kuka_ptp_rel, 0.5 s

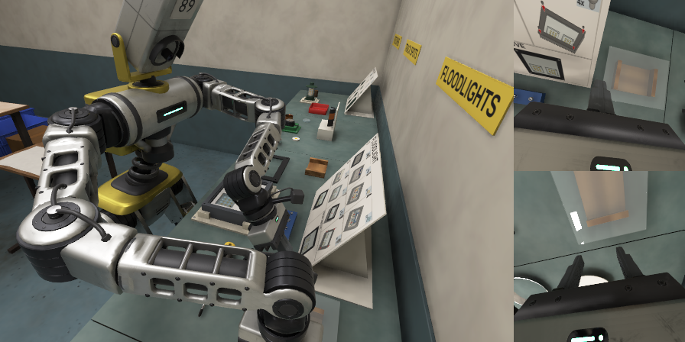R joints 82 43 -85 63 -95 87 -76, 556 -334 78, 0 0 -100, 100 9 0, 60. L joints 88 -12 -101 70 -124 80 94, 512 -127 99, 57 5 -82, 9 -100 0, 0. Torso joints 380. Base. Camera 601 -545 566, -34 79 -50, 91 42 4

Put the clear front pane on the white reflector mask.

R: PTP_REL {A1 -1.21, A2 -0.14, A3 -0.20, A4 -0.35, A5 -0.32, A6 -1.37, A7 -0.41}
L: PTP_REL {A1 -1.28, A2 -0.23, A3 -1.00, A4 -0.84, A5 -0.91, A6 -1.11, A7 0.30}
L: GRIP(0.7)
